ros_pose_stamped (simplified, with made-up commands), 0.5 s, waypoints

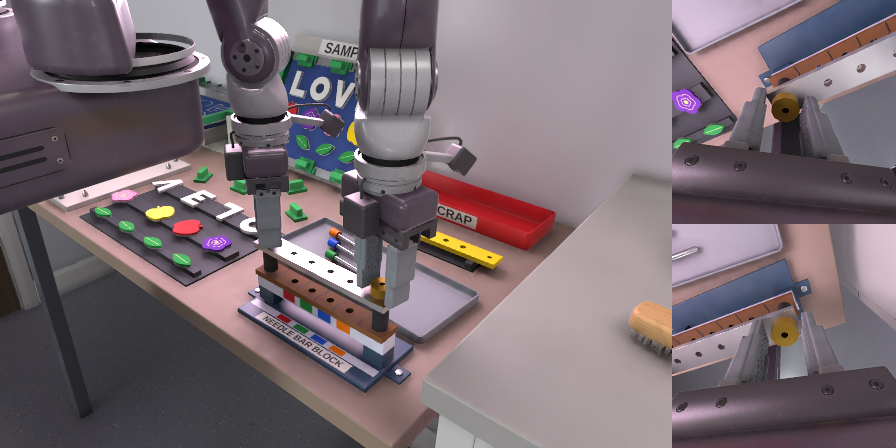R 254 -308 895, 0 0 -100, -18 -98 0, 36. L 252 -125 895, 0 0 -100, -60 -80 0, 36. Base. Camera -152 -597 1239, 66 58 -48, 66 -75 1
right_pose: {position: {x: 0.2536, y: -0.3083, z: 0.8951}, orientation: {x: -0.996, y: 0.088, z: 0.000, w: 0.002}}
right_gripper: {position: 0.0357}
left_pose: {position: {x: 0.2523, y: -0.1245, z: 0.8945}, orientation: {x: 0.949, y: -0.316, z: 0.001, w: 0.002}}
left_gripper: {position: 0.0362}
base: {forward: 0.0000, left: 0.0000, turn_left: 0.000}

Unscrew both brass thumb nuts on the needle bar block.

right_pose: {position: {x: 0.2537, y: -0.3084, z: 0.8951}, orientation: {x: -0.987, y: 0.158, z: 0.001, w: 0.003}}
right_gripper: {position: 0.0000}
left_pose: {position: {x: 0.2520, y: -0.1250, z: 0.8943}, orientation: {x: 0.923, y: -0.385, z: 0.002, w: 0.004}}
left_gripper: {position: 0.0002}
base: {forward: -0.0001, left: 0.0001, turn_left: 0.000}
